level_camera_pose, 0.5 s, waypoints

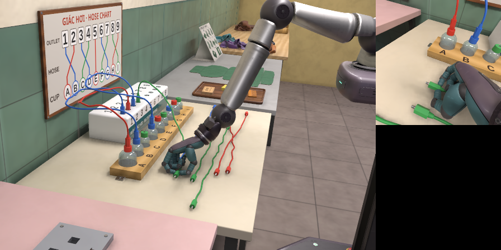R 2 571 1063, -9 89 -45, -98 0 20, 1, tips 19 35 105, 19 58 106, 7 43 68, -10 40 60, -21 40 55. Base. Camera 566, 2 35 94, 100 -6 0
R501643516491589455402500520001t500500500i500500500m500500500r500500500l500500500 B500500500

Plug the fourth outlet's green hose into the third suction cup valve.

R501636516490589456402500521000t501515492i503486492m500501496r499502496l500502496
